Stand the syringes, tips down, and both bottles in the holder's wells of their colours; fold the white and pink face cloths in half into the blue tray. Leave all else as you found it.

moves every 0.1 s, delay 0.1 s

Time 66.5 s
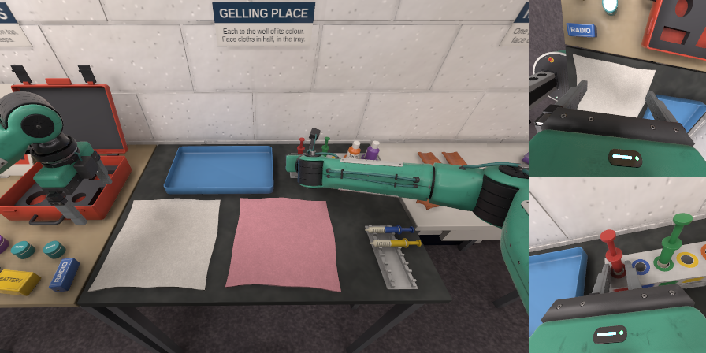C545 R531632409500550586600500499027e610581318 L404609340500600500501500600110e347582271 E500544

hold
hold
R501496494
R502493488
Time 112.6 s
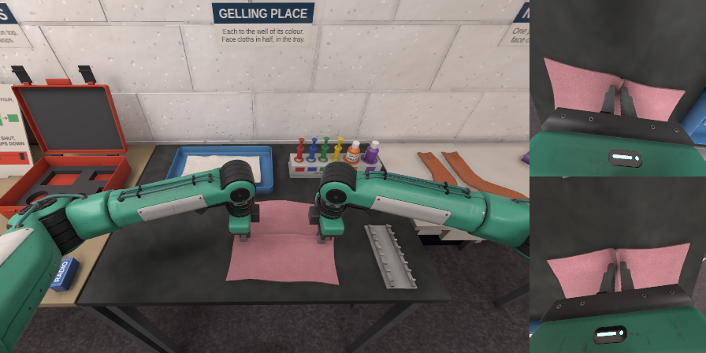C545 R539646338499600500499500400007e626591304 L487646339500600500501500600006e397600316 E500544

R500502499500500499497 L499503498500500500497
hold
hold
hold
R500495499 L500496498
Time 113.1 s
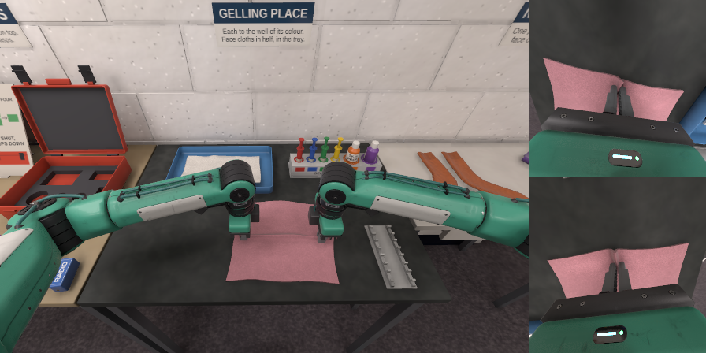C545 R539646338500600500499500400005e625591304 L487646339500600501501499600004e397601316 E500544

R500487499500500500504 L500488498499500500504
R500474499e501487504 L500474499
R500463499e501481506 L500463500
R499456500 L499456500e500470512
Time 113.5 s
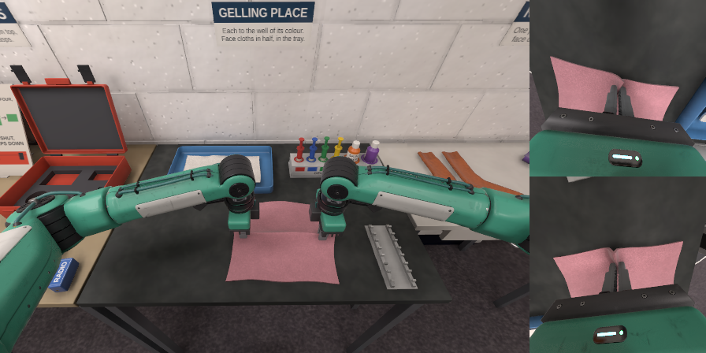C545 R539641338500600500499500400005e626588304 L487640338500600500501500600004e397598317 E500544

R497455501 L497456501e498461513
R491457506501500500500 L491456506502500500500e492463508
R483459511502500500500 L483458511503500500500e485461503
R474461517504500500500 L473461517504500500500e478463497
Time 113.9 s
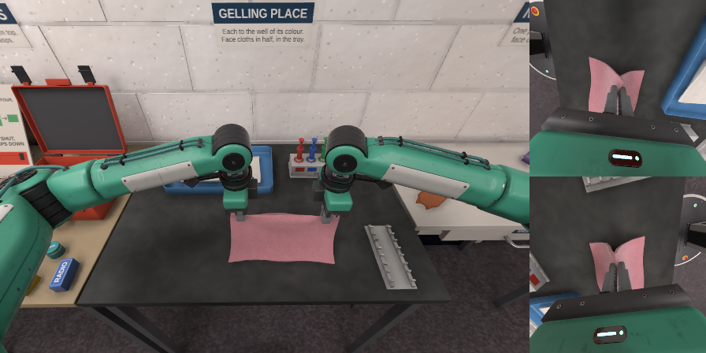C545 R537622339500600501499501400005e624579308 L485622340500600501501499600004e395584321 E500544

R467464522506500500500 L466464522505499500500e474473491
R462471526507500500500 L461470525506499500500e473482487
R459478528507500500500 L459477527507500500500e472487484
R457485530507500500500 L457484529508500501500e472490482
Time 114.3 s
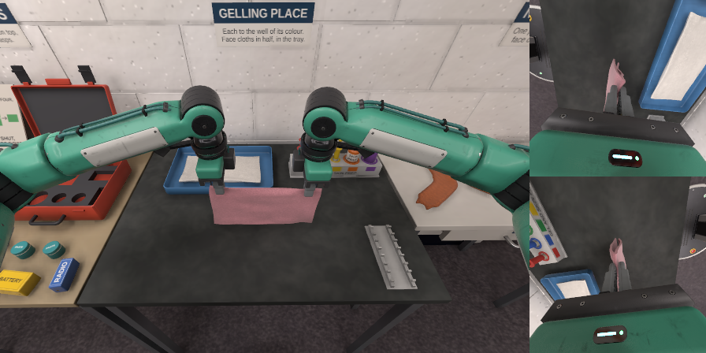C545 R524607348500600508499508400005e612572318 L472607349500600508500492600004e385572318 E500544

R456490531508500500500 L454490530508500501500
R455493531509500500500 L453493530508500500500
R455494532509499500500 L454493531508500500500
R459494534508499500500 L458494533508499501500
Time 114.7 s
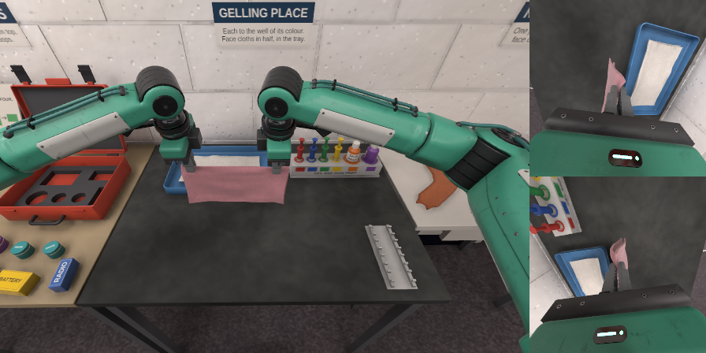C545 R505602362500598518499518402004e593568327 L453602362501598519501481598004e372568309 E500544

R465496538508500501500 L464495536508499501500
R477499544508500501500 L476498542507500501500
R488502549507500500500e477493503 L486501548506500501500
R497504553506500500500 L495503552506500501500
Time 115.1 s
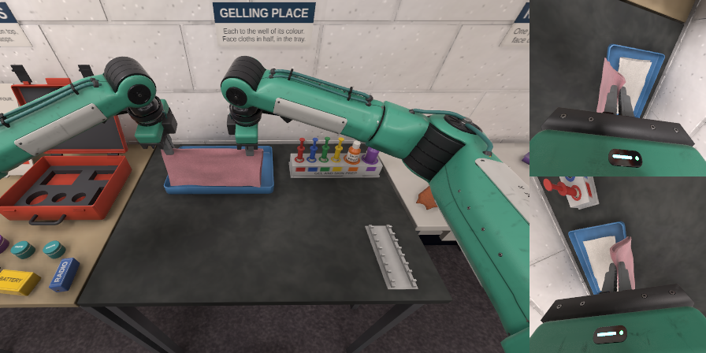C545 R490600378500596528500528404004e577565331 L439601379501596528500472596004e368568305 E500544

R501505556506500501500 L499504554506500501500
R503505557506500501500 L500504555506500501500
R503505556507500500500 L500504554506500501500
R503505554507500500500 L500503552506500501500
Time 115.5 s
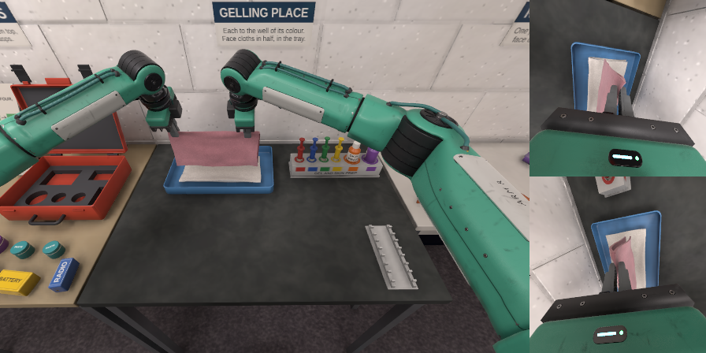C545 R489602402500594534499534406004e567563332 L437603402500594535501465594004e377569313 E500544

R503504550506500500500 L500503548506499501500
R504503538505500499500 L501502537505499500500
R504502524 L501500523504500500500
R504500512 L501499510
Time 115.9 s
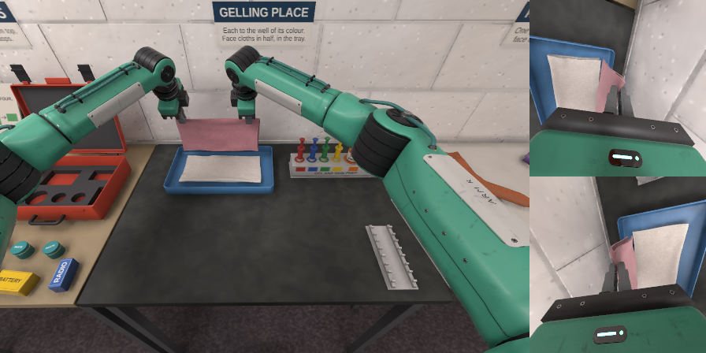C545 R488604422500592540500540408004e553563331 L437605422500592540500460592004e389570320 E500544

L501498502
hold
hold
hold
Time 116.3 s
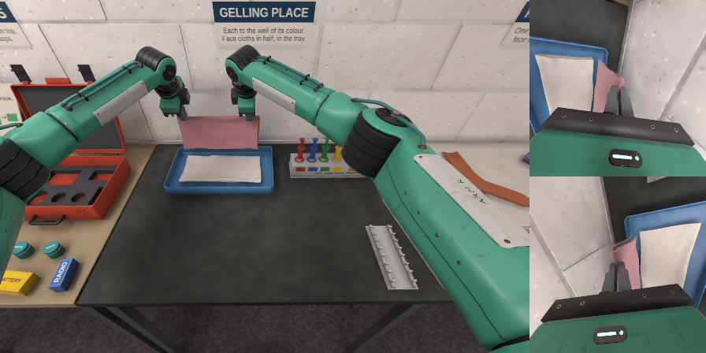C545 R488604425500591542500542409004e550562331 L437605426501591542501458591004e391570321 E500544

R504506499 L501505498
R504512498 L502511497
R504521495e504510499 L502519494
R505526490 L502525490
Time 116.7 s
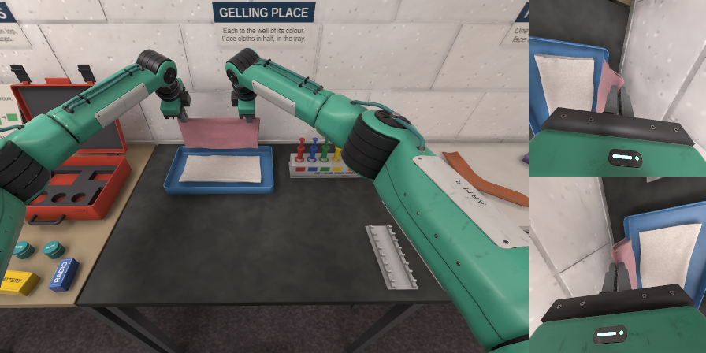C545 R488607425500591542500542409004e550564331 L437607425501591542500458591004e391571321 E500544

R505529483 L502528483
R505529478 L502528478
R504527476 L502526475
R504526474 L502525473
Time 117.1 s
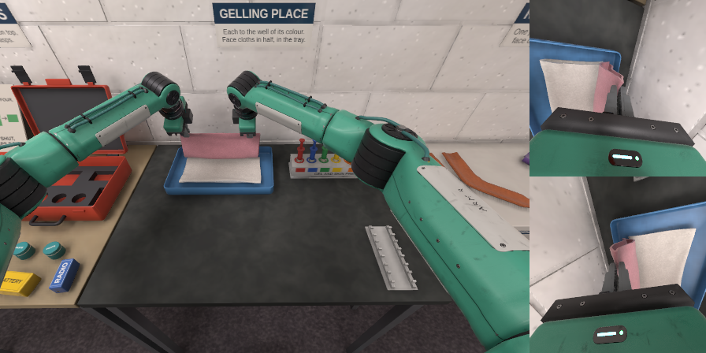C545 R489619419500591542500542409004e557571331 L437619420501591543500457591004e386577317 E500544

R504525473 L502523472
R504522473e517513498 L502521472e487509489
R504521473e515512498 L502521472
R504521473e514513497 L502519473
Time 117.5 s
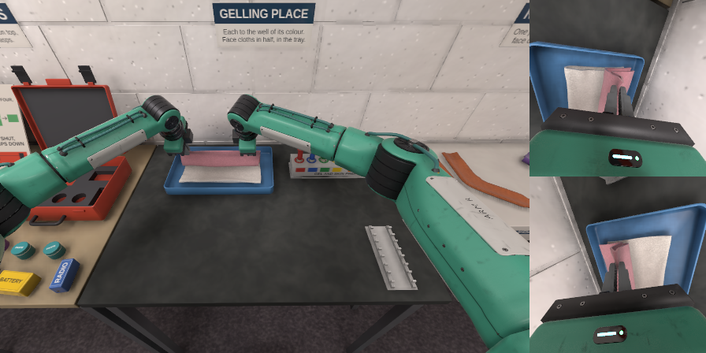C545 R489629409500591542500542409004e565577331 L437629409500590543500457590004e379582311 E500544

R504520474e512512497 L502519473
R503518476 L502517475
R504515482 L502514481
R504510488500500500516 L502509487500500500516
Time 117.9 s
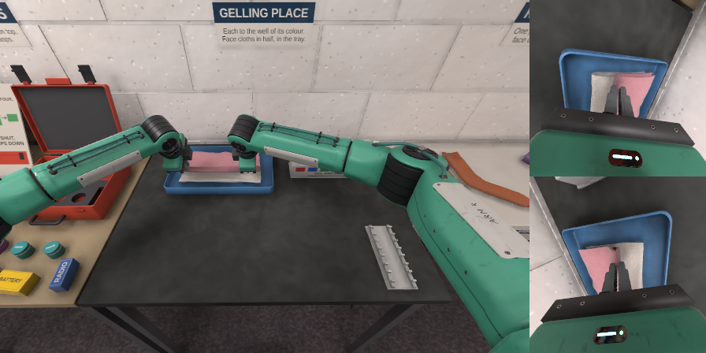C545 R489636398500591542500542409004e571581330 L437637399500590543500457590004e374585306 E500544

R503505493 L502504492
hold
hold
hold
